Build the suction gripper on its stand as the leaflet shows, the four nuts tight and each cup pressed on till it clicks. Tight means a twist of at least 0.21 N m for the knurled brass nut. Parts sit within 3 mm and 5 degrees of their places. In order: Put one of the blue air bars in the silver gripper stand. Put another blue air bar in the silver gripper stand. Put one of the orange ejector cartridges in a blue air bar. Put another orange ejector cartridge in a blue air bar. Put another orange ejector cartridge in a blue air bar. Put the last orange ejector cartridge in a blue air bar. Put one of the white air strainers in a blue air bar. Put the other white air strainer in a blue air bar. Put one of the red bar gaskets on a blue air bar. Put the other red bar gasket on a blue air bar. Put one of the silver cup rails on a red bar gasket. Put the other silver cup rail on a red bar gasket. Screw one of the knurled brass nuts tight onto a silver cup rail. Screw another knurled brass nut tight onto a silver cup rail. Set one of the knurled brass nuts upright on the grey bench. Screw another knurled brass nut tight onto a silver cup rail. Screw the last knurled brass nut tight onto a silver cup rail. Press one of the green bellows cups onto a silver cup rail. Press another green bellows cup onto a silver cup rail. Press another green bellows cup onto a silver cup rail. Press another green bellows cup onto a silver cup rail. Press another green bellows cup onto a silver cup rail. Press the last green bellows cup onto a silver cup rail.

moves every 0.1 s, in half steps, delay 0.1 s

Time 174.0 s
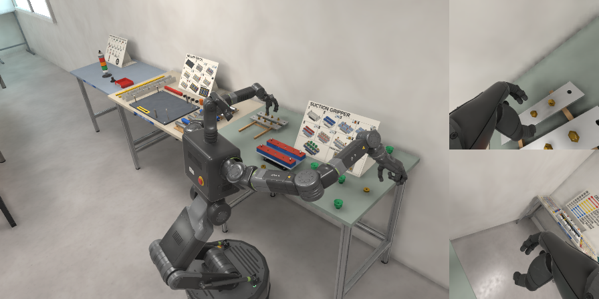C533 R647747541500600500593500462046t515516624i523577625m506578626r490540566l478539560e558720512 L552787784499600499425499434054t515488625i524419626m507419626r490460566l478461559e464739732

L498506499
hold
hold
hold
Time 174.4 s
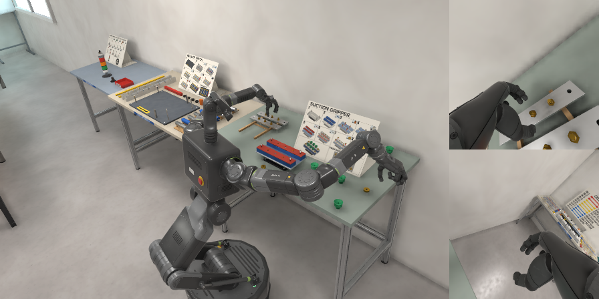C533 R647747541500600500593500462046t515516624i523577625m506578626r490540566l478539560e558720512 L552788784500600500425500434054t515488625i524419626m507419626r490460566l478461559e464740732

L500502498
L501508496
L501518496
L500526498
L498530500
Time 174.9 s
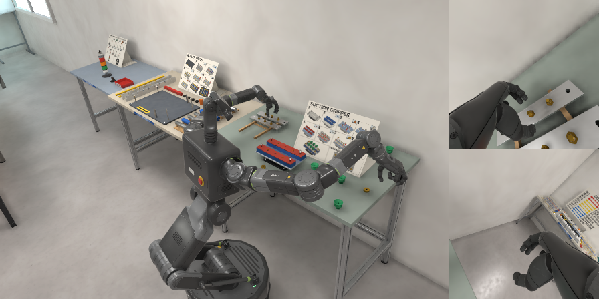C533 R647747541500600500593500462046t515516624i523577625m506578626r490540566l478539560e558720512 L553790783500600500425500434054t515488625i524419626m507419626r490460566l478461559e464741732

L498530500
L498522499
L498510499
hold
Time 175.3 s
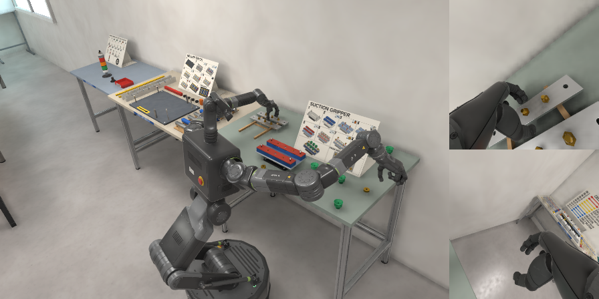C533 R647747541500600500593500462046t515516624i523577625m506578626r490540566l478539560e558720512 L553796783500600500425499434054t515488625i524419626m507419626r490460566l478461559e464744732

L496500501
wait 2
Lt500497500i500503500m500504500
Lt500495500i500505500m500506500
hold
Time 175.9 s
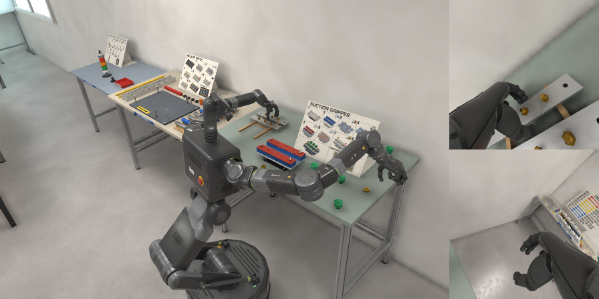C533 R647747541500600500593500462046t515516624i523577625m506578626r490540566l478539560e558720512 L553797783500600500425499434053t515487625i524419626m507420626r490460566l478461559e464744732

Lt500495500i500506500m500506500
Lt500495500i500506500m500506500
Li500506500m500502500
Lt500498500i499502500m500503499
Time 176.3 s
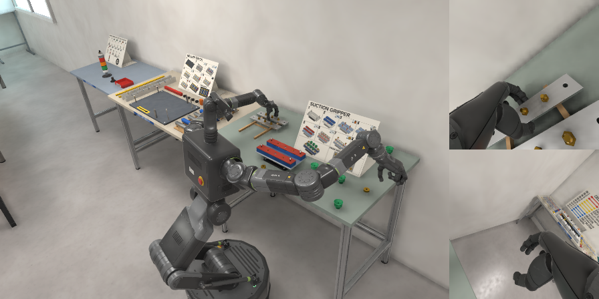C533 R647747541500600500593500462046t515516624i523577625m506578626r490540566l478539560e558720512 L553797783500600500425500434042t515483625i524426626m507426626r490460566l478461559e464744732

Lt501493498i499503499m500505498r500500499l500500499
Lt501487497i499506498m499507497r500500497l501500497
L498498499t501486497i499507498m499507497
Lt501486498m500508498r500500497
Lr500500497l501499497
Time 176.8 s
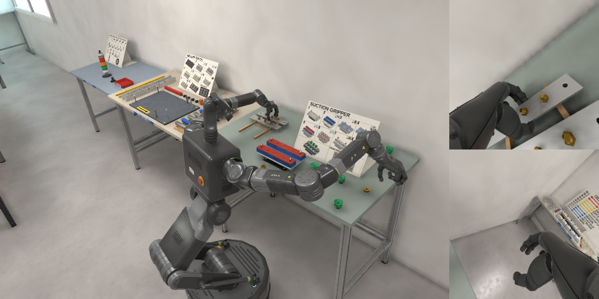C533 R647747541500600500593500462046t515516624i523577625m506578626r490540566l478539560e558720512 L553797783500600500425499434040t515482624i523427625m506427625r490460563l479461557e464744732

hold
Lr500500497
Lr500499497l500500498
hold
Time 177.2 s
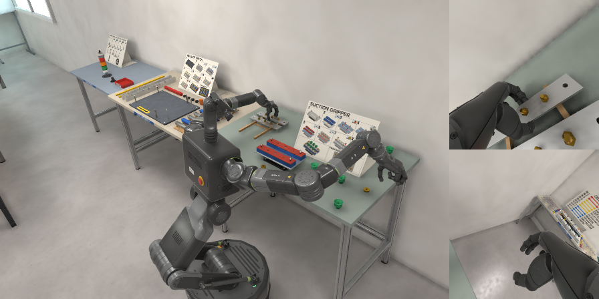C533 R647747541500600500593500462046t515516624i523577625m506578626r490540566l478539560e558720512 L553797783500600500425499434040t515482624i523427625m507427626r490460560l479460554e464744732

hold
L498466499m499507498r500499498l500499498
L497436495
L494408475e479456507
